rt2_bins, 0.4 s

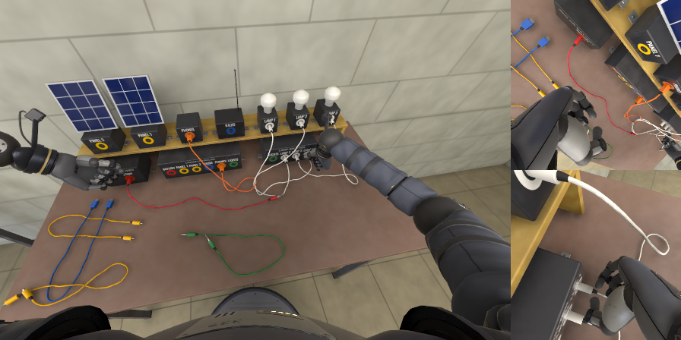R 648 -218 37, 34 51 -79, 12 -86 -50, 7, tips 17 31 106, 18 63 108, 7 44 63, -10 43 57, -22 42 51. L 452 360 227, 14 -95 -29, -21 -32 92, 7, tips 18 -32 106, 18 -63 108, 6 -44 74, -10 -40 66, -22 -39 59. Base. Head 0 53. Camera 127 1 656, 60 0 -80, 0 -100 0

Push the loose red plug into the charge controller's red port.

0 84 124 175 155 128 147 235 128 128 128 128 128 128 127 128 134 128 128 131 127 128 131 96 83 110 168 117 95 225 128 130 128 128 125 128 128 128 128 128 128 128 128 128 128 128 128 128 128 128
